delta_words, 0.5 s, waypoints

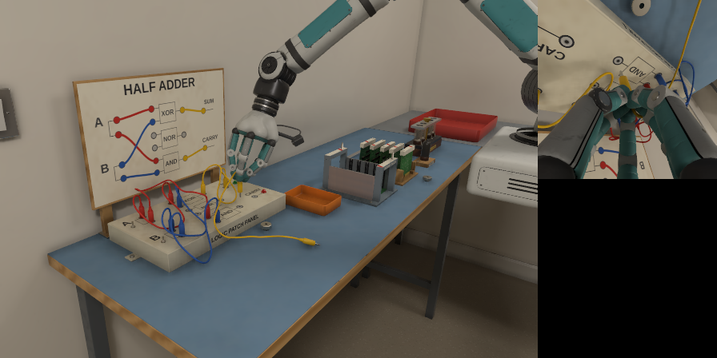R -57 320 884, -31 91 -28, -69 -42 -59, 7, tips 0 -8 149, 5 1 143, 7 11 149, -7 11 149, -6 1 144. Base. Camera 440, 0 35 94, 100 -1 0

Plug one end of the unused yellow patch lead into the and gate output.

R right 9 down 12 tipleft 1 close 7t500514492i488500493m495493495r504492495l512499494 B500501500
